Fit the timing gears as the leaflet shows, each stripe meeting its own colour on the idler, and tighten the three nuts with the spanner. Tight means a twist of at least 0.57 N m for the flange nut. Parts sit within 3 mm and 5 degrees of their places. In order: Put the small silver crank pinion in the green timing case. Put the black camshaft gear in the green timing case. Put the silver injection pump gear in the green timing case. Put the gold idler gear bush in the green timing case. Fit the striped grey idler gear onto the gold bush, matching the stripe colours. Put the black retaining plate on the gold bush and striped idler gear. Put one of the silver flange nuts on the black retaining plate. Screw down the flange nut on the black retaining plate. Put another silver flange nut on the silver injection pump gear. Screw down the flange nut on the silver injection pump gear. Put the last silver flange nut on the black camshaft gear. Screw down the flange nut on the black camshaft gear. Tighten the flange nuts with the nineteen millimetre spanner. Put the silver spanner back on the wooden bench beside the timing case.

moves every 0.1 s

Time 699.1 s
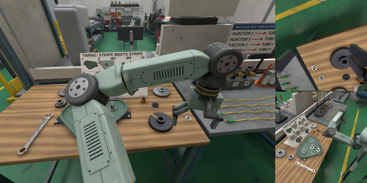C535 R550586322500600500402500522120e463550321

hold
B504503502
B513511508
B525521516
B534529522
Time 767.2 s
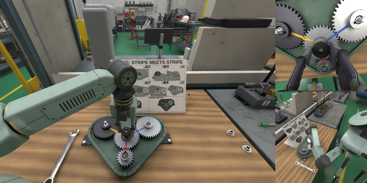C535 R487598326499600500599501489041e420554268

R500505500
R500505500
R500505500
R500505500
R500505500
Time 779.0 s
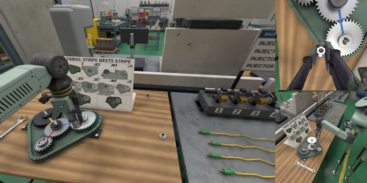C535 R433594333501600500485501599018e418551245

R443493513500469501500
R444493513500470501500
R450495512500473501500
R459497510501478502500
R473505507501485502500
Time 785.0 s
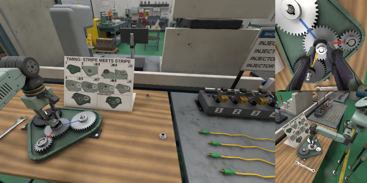C535 R405598339500600500486500401026e417557252

R500500500500439500500
R500500500500439500500
R500499500500437500500
R500500499500439500500
R500500500501438500500
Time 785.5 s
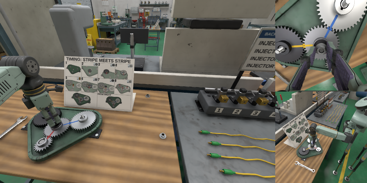C535 R405598339500600500583500444026e419550251

R500500500501439500500e501496498
R500499500500439500500
R500500500500438499500e500500500
R500500500500438500500e499503500
R500501500500439500500
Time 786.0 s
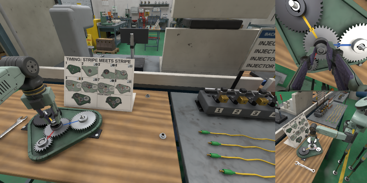C535 R405599339500600500587500550026e419549251

R500500500500437500500e500501500
R500499500500438500500
R500500500500437500500e500499500
R500500500500439500500e498504500
R500500500500439500500
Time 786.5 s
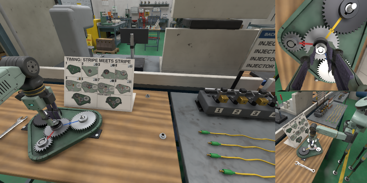C535 R405599339500600500493500600026e419549251

R500501500500439499500e499503500
R500499500500440500500
R500501500500445500500e501497499
R500500500500455500500e501498500
R500500500500475500500
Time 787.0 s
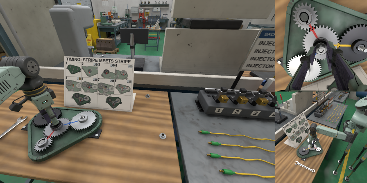C535 R405599339500600500415500553026e419548251

R500500500500491500500
hold
R500500500
R499500500500500500489
hold
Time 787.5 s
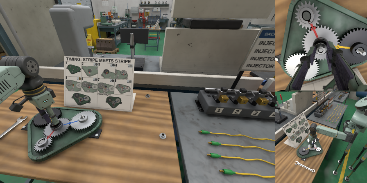C535 R405598339500600500414500550025e420548251

hold
hold
R500500500500504500500
R500500500500525500500
R500500500500548500500
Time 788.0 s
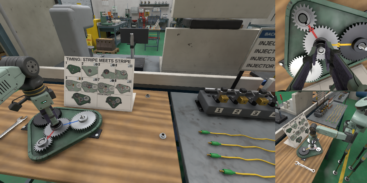C535 R405598339500600500428500570018e419549251

R499500500500560500500
R499500500500561500500e494517502
R499500500500562500500
R499500500500561500500
R499500500501562500500
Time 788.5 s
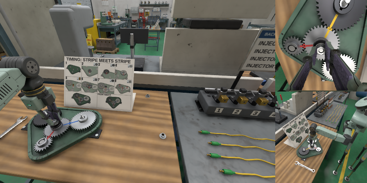C535 R405599339500600500531500595018e417556252

R499500500501563500500
R499500500500561500500e501498499
R499500500500562500500
R499500500500561500500
R499500500500561501500e500499500
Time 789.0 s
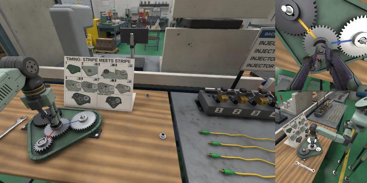C535 R405599339500600500599500514018e416559252

R499500500501561500500e502492497
R499500500501562500500
R500500500500563500500
R500500500500562501500e501496499
R500500500500562501500
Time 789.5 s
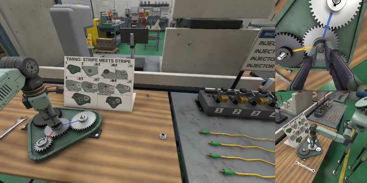C535 R405599339500600500555500417018e416558252

R500500500500562501500
R500500500500562500500e500499500
R500500500500562500500e501495500
R500500500500563500500
R500500500500559500500
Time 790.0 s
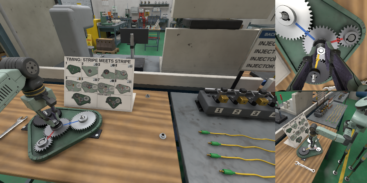C535 R405599339500600500449500414018e416558251

R500500500500549500500
R500500500500537500500
R500500500500524500500
R500500500500515500514
R500500500500507500508
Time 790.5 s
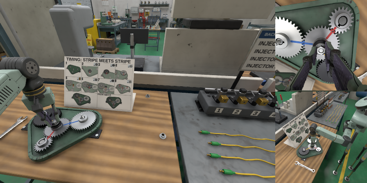C535 R405599339500600500413500450020e415561252

R500500500500502500500
hold
R500500500500496500500
R500500500500475500500
R500500500500452500500
